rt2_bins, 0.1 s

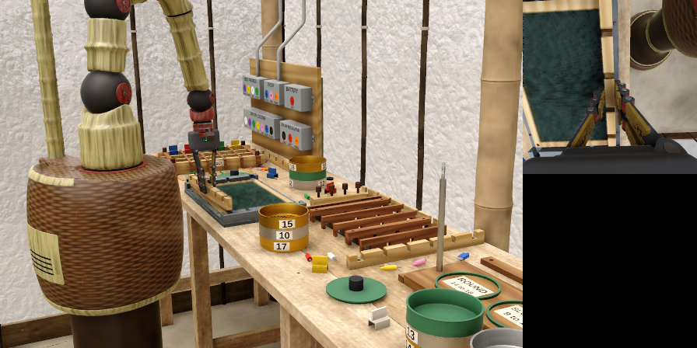R 420 82 70, -4 -10 -99, -92 39 0, 18. Base. Camera -833 -1438 605, 68 69 -25, 71 -71 -3

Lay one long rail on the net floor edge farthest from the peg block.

0 128 129 127 128 128 128 236 128 128 128
